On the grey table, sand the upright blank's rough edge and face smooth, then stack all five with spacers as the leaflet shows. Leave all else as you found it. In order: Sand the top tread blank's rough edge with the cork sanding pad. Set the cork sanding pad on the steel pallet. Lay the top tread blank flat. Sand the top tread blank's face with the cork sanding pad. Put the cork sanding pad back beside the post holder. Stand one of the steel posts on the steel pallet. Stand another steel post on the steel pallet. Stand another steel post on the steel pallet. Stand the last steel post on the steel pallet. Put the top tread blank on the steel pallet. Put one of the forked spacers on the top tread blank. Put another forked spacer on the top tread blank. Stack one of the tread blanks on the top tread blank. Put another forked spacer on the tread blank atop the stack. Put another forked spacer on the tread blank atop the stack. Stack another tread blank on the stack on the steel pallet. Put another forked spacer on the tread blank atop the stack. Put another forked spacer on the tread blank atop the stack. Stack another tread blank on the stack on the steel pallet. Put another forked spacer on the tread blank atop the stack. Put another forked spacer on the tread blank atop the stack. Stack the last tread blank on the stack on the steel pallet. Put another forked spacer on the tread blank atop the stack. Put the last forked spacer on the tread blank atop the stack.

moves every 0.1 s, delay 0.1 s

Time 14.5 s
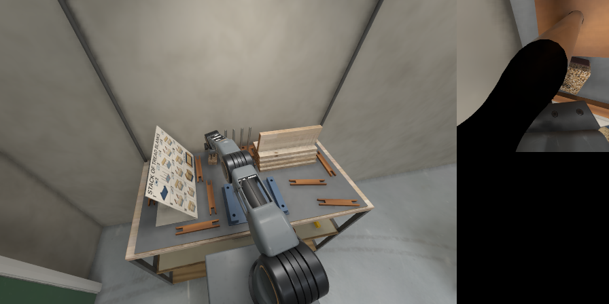C546 R472689436491588547517547414014e504613339 E488546

R500501500
R500502500
R500503500
R500503500
R500503500
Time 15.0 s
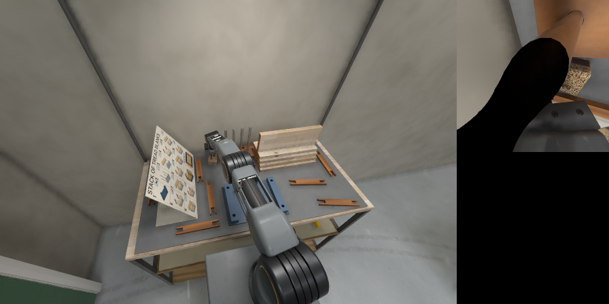C546 R472690436491588547517547414014e504614339 E488546

R500503500
R500503500
R500503498499500500500
R498503492496500499500
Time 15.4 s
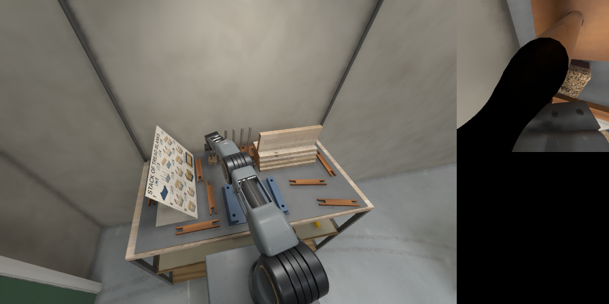C546 R472691436491588547517547414014e504615339 E488546

R496504485492500498500
R494504481491500498500
R495504482491500498500
R498504488494500499500
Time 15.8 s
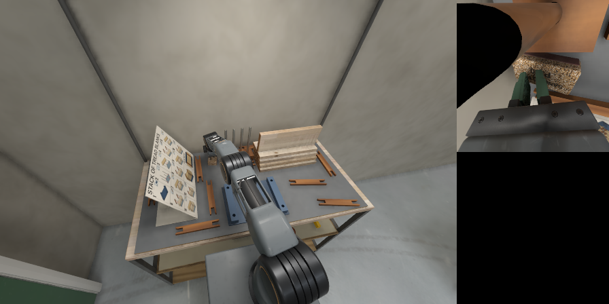C546 R470692431492592539518539410014e502614339 E488546

hold
R500504498
hold
hold
R500504496
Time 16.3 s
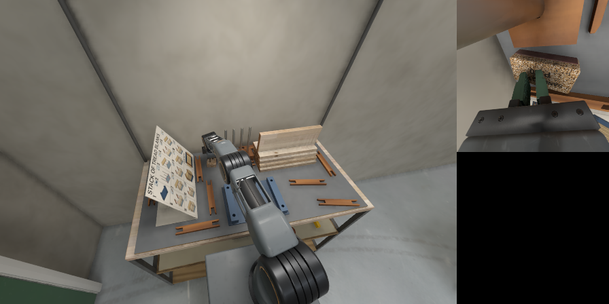C546 R470693428493594534519535408013e502613339 E488546

R498504490499501500500
R498504488
R499504493499500500500
R500503497
